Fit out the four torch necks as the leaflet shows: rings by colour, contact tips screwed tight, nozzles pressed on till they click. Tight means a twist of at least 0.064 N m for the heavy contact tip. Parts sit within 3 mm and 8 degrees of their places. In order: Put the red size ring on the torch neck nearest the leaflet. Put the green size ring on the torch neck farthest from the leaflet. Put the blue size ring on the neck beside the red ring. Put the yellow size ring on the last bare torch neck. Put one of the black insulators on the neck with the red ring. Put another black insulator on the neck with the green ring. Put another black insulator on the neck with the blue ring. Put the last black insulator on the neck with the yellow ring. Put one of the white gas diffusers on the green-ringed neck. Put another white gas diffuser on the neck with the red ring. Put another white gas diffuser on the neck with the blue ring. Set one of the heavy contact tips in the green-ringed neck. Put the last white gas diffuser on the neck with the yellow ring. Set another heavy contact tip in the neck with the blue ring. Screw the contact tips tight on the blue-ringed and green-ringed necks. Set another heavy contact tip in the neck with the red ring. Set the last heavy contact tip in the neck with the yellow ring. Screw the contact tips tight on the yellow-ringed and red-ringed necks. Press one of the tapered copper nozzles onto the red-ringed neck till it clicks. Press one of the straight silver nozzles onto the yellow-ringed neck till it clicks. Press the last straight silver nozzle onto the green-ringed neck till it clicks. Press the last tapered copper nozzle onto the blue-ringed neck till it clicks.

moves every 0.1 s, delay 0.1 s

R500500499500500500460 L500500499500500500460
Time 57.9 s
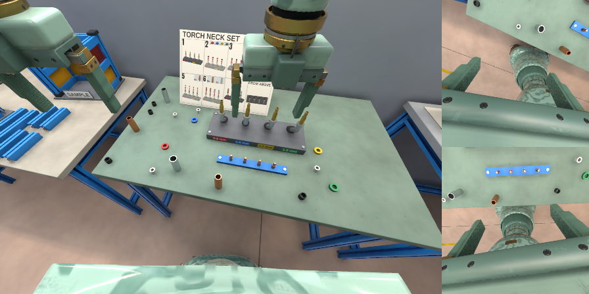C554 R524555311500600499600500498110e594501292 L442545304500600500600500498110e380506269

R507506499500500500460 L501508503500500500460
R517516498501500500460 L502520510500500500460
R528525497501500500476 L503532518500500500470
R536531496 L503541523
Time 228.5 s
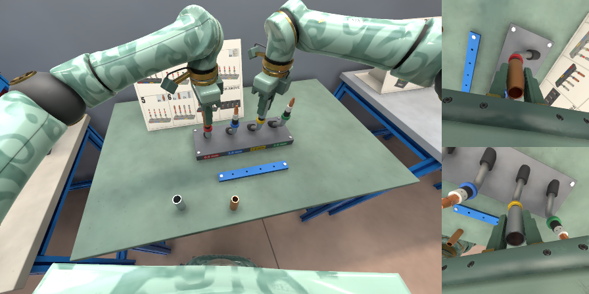C554 R535585348500600501568499574025e591527303 L492584339500600501465499593025e427544308

R500514500 L500513500
R500510500 L500509500
R500508500499500500500 L500507500
R500504500 L500503500
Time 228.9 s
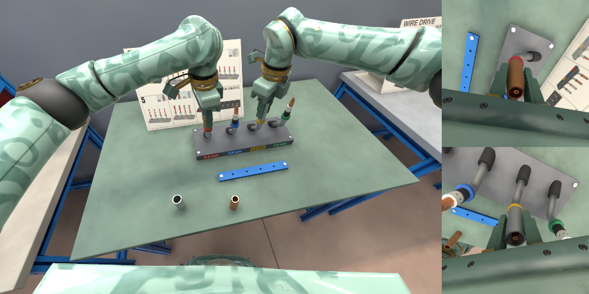C554 R535589349500600501568499574025e591529303 L492587339500600501465500594025e427547308

R500500500 L500499500
R500499499 L500498500
hold
hold
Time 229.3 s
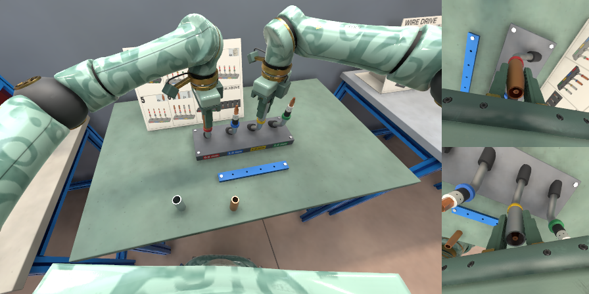C554 R535588348500600500568500574025e591529302 L492587338500600500465500594025e427546307

R500501499
R500503499
R500506499
R500509499
R500510499
R500509499
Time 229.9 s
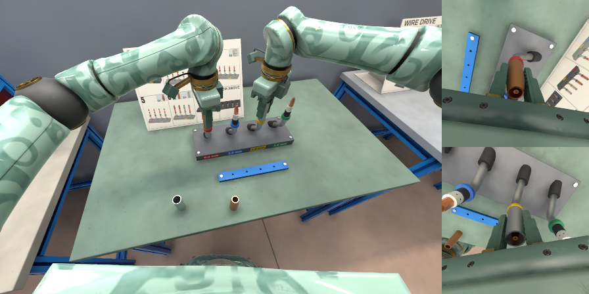C554 R535589348500600500568500574025e591529302 L492587338500600500465500594025e427546308

R500503499
R500498499
R500497499
R500496499
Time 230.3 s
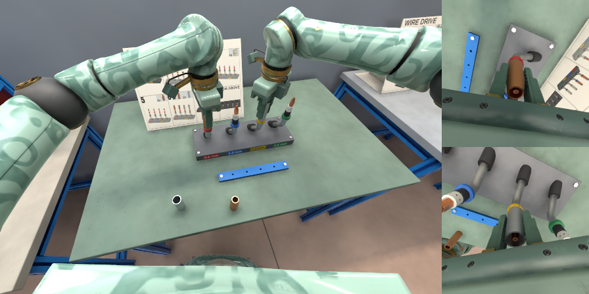C554 R535589348500600500568500574025e591529302 L492587338500600500465500594025e427546307

hold
hold
R500497499500500500518 L500498500501500500518
hold
hold
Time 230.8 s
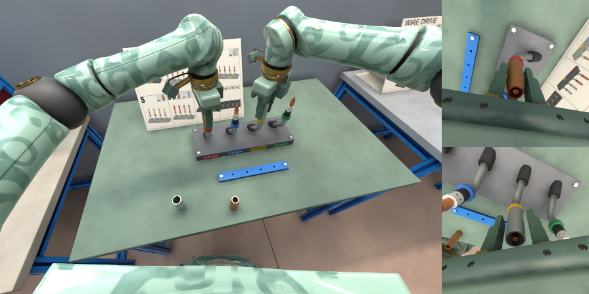C554 R535588348500600500568500574043e591529302 L492587338500600500465500594041e427546307

hold
R500498500 L500498499
R500493499 L500493499
R500484499 L500483499
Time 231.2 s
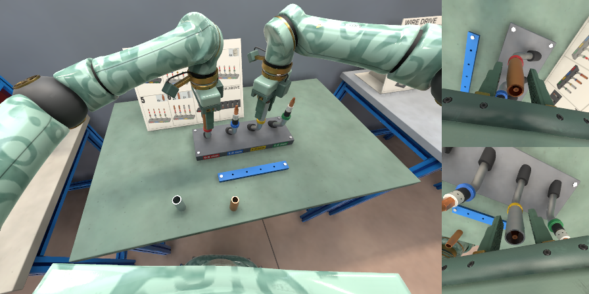C554 R535588348500600500568500574043e591529302 L492587338500600500465500594043e427546307

R500475499 L500471500
R498465497500499500500 L493465499
R495457493500497500500 L481464498
R485464485500493500500 L466474497
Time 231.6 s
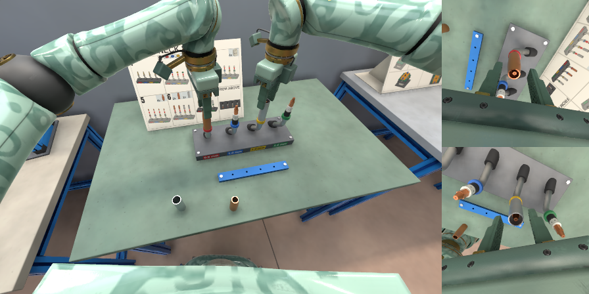C554 R535578348500600500567500574043e591523301 L491576338500600500465500594043e426538308

R472484473500487499500 L453492496
R464502466500484499500 L446505495499500500500
R463511464500483500500 L444510495
R464515464500482500500 L450510496
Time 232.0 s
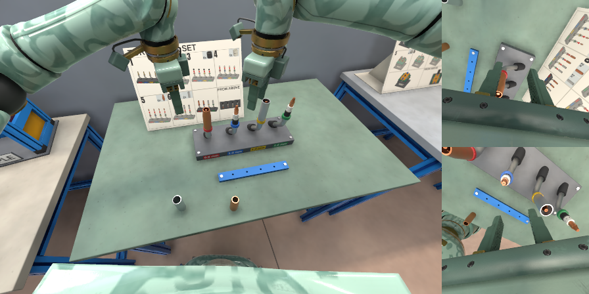C554 R523570336500600501552499586043e588517301 L470571336501600501465500594043e411535303

R464516464499482500500 L461510496
R464517464499483501500 L475508497
R464518464500483501500 L489503499
R465518464500483500500
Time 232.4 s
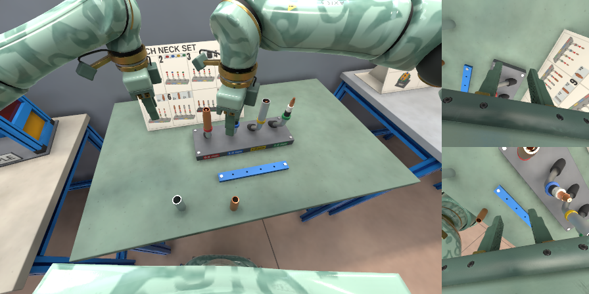C554 R508577320500600500528500596043e580521304 L455575335500600500465500594043e398539296

R465518465500483500500
R464518465499483500500 L500500499
R464518465499483500500
R465519465500483501500
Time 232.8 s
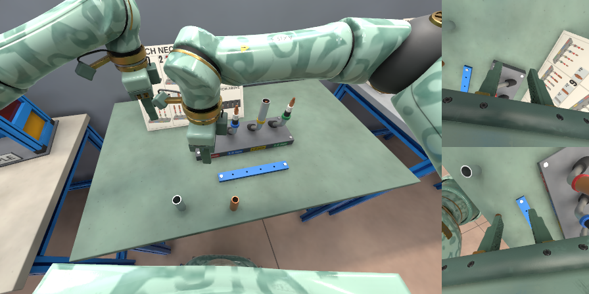C554 R492585305501600500502500600043e566525307 L455575335500600500465500594043e397539296

R465520465500483501500
R466522466500484501500
R467525468500485500500
R476528476500489500500
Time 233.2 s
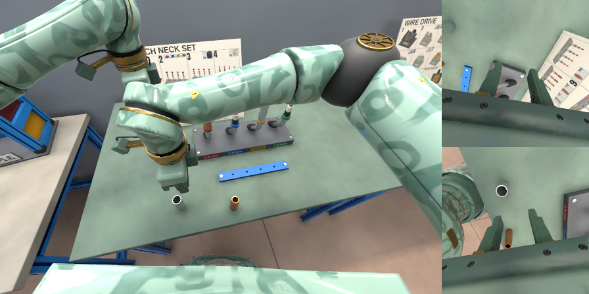C554 R477594291500600500478500597043e549530306 L455575335500600500465500594043e397539296

R488528488500494501500
R497521497
R501510499
R500502500
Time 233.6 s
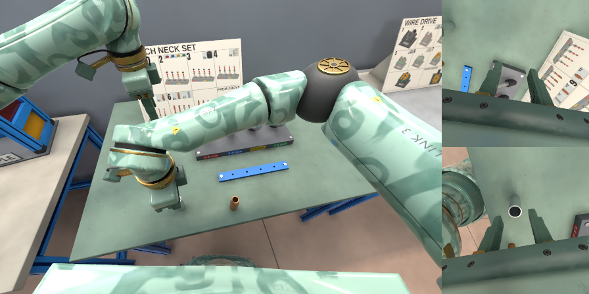C554 R473604286500600500470500595043e541537305 L455575335500600500465500594043e397539296

hold
hold
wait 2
R501500499 L501500500
hold
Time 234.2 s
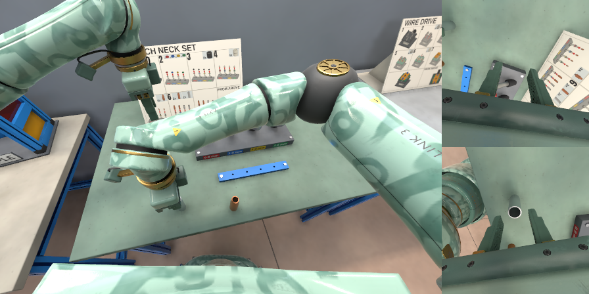C554 R473605286500600500470500595043e541538305 L455575335500600500465500594043e397539296

R501500500
hold
L500499499
R500501499
R499511499
R498523499
